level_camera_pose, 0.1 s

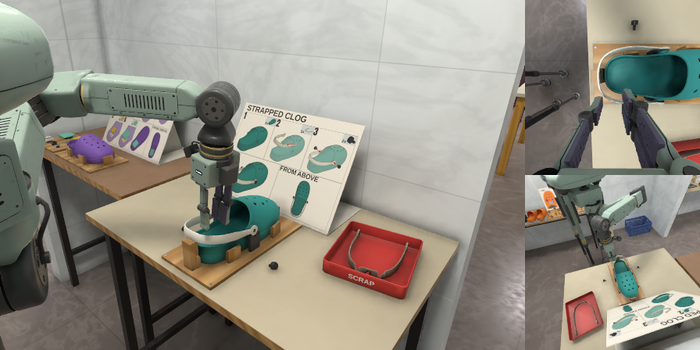R -101 388 674, -10 99 9, 65 0 76, 31. Base. Camera 527, 0 40 92, 100 -1 0
R475597419490599509565500576031 B500500500

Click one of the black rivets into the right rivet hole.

R490599416478595522567499574031
